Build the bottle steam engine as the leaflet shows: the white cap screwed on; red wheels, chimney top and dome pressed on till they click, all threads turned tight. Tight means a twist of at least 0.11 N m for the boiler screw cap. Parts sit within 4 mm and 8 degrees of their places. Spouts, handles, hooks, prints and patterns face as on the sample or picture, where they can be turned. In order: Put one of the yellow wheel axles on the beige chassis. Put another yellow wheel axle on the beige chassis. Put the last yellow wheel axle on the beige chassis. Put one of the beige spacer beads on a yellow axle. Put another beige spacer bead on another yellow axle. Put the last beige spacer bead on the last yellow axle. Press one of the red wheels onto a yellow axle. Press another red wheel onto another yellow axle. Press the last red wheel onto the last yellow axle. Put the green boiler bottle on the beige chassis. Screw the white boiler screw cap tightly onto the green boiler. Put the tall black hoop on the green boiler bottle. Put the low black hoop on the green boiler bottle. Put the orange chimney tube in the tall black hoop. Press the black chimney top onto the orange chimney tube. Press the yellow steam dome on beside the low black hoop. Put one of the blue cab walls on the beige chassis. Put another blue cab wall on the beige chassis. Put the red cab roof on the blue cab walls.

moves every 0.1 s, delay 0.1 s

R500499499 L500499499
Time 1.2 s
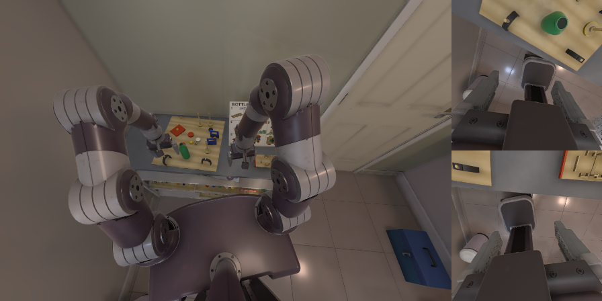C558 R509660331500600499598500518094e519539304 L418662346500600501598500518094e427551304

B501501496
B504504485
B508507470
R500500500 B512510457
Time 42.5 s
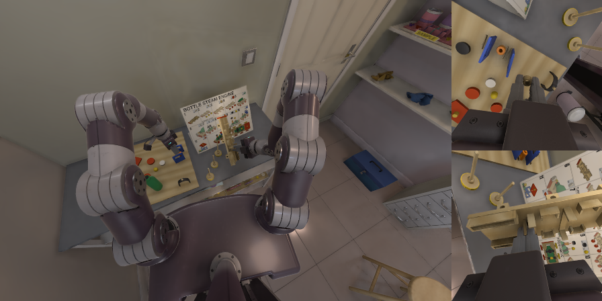C559 R500666354434563540486437576004e539560331 L429665353517598495553487416015e429557310

R473487478477511522500e492506501 L524482506505531494500
R472488477476509521500e490507502 L526481507506532494500
R470489475475507521500e488510503 L527481507506532494500e506497499
R471492475475506520500e486513505 L527483508506530495500e511495504
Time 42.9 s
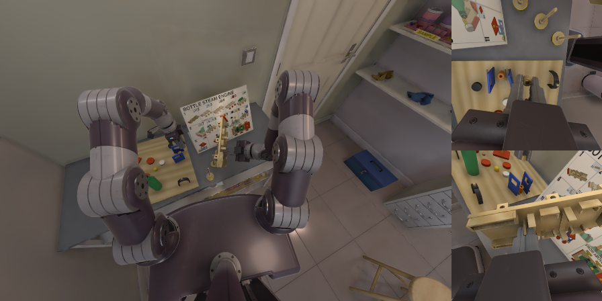C559 R488660345421552532516467593004e534561332 L441656357522597494507493401015e434554308

R479500481479504515500 L523494506505524496500e509500506
R488507489484503511500 L516504504504518497500e506505507
R495506495491502506500 L508505501503509498500e502505504
L503501500e500502502
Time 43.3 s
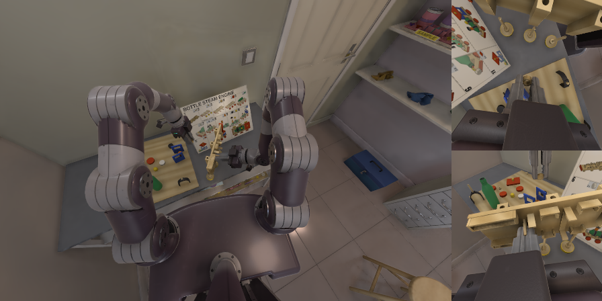C558 R480661338413543524525497597004e531567335 L449654359524597493475499403015e437555310

Le500501501
L499499498500500500500
hold
hold
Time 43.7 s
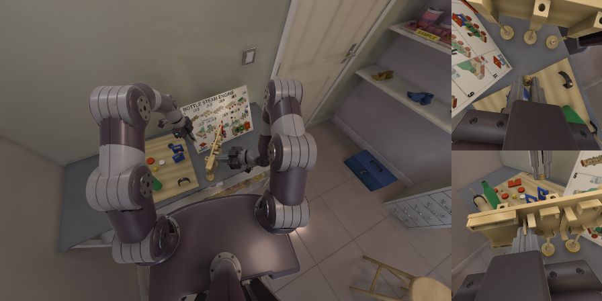C558 R480661338412542523526500597004e531568336 L450654359525597493473500404015e437555310

R499501499
R499503498501501500500
R499504498
R499504498
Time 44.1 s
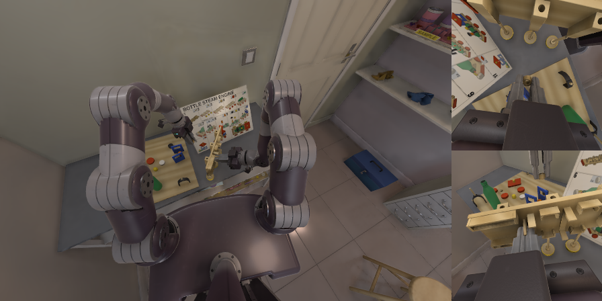C559 R480662338413542524527500596004e531569336 L449655359525597493473500404015e437555310

R499504498
R499504498500501500500
R498504498
R498504498501501500500
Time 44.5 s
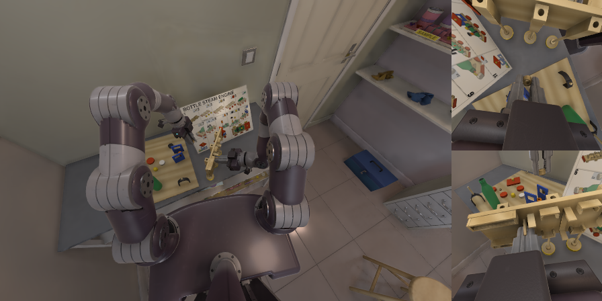C559 R479665338413543525527500596004e530572337 L449655359525597493473500404015e437555310

R499504498
R500504499
R500504499
R500504499
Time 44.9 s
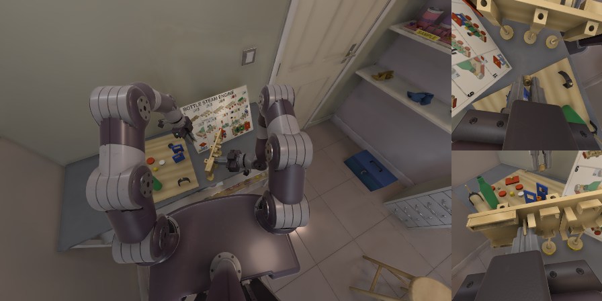C559 R479667337413543526528500596004e529575338 L449655359525597493473500404015e437555310

R500504499
R500504499
R500504499
R500504499
